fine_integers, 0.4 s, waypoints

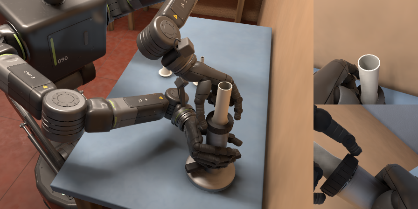R 707 40 114, 95 32 1, 32 -95 0, 14, tips 14 16 123, 20 49 125, 4 41 122, -12 47 122, -28 58 109. L 660 38 191, 50 -25 -83, -45 -89 0, 45, tips 15 -6 124, 15 -87 125, 6 -44 74, -10 -40 66, -21 -39 59. Base. Camera 885 -382 663, -52 51 -68, 71 71 -1
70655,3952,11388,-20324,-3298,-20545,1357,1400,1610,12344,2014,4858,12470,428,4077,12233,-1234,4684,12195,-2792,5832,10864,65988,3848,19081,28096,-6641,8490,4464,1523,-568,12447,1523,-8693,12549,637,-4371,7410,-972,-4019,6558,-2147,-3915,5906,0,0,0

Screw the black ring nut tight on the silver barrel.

70678,3733,11206,-20813,-2720,-20820,0,1391,2660,12282,1935,3332,11786,429,4071,12233,-1234,4676,12195,-2774,5839,10863,65881,3778,19015,28731,-5062,8608,4453,1517,-512,12447,1526,-8708,12549,638,-4372,7421,-975,-4019,6571,-2128,-3917,5911,1,-1,0
